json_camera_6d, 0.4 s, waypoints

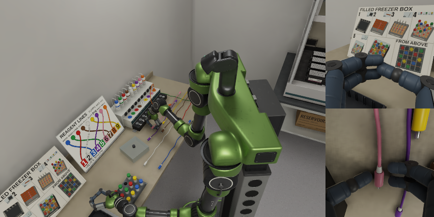R -69 141 1833, 6 83 56, 87 23 -44, 21, tips 0 -19 129, 12 19 131, -12 19 131. L -373 469 1273, -99 1 12, 9 -61 79, 0, tips 0 5 128, 12 -4 131, -12 -4 131. Base. Camera 2121, -7 -74 -67
{"right": {"position": [-0.069, 0.141, 1.833], "rotation": [0.493, -0.512, 0.703, 0.868, 0.233, -0.439], "gripper": 0.021, "thumb": [0.000, -0.019, 0.129], "index": [0.012, 0.019, 0.131], "middle": [-0.012, 0.019, 0.131]}, "left": {"position": [-0.373, 0.469, 1.273], "rotation": [-0.085, -0.790, -0.607, 0.088, -0.613, 0.785], "gripper": 0.000, "thumb": [0.000, 0.005, 0.128], "index": [0.012, -0.004, 0.131], "middle": [-0.012, -0.004, 0.131]}, "base": [0.000, 0.000, 0.000]}

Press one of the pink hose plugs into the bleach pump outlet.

{"right": {"position": [-0.068, 0.147, 1.837], "rotation": [0.493, -0.512, 0.703, 0.867, 0.230, -0.441], "gripper": 0.013, "thumb": [0.000, -0.016, 0.129], "index": [0.012, 0.014, 0.131], "middle": [-0.012, 0.014, 0.131]}, "left": {"position": [-0.373, 0.469, 1.273], "rotation": [-0.085, -0.790, -0.607, 0.088, -0.613, 0.785], "gripper": 0.000, "thumb": [0.000, 0.006, 0.128], "index": [0.012, -0.003, 0.130], "middle": [-0.012, -0.003, 0.130]}, "base": [0.000, 0.000, 0.000]}
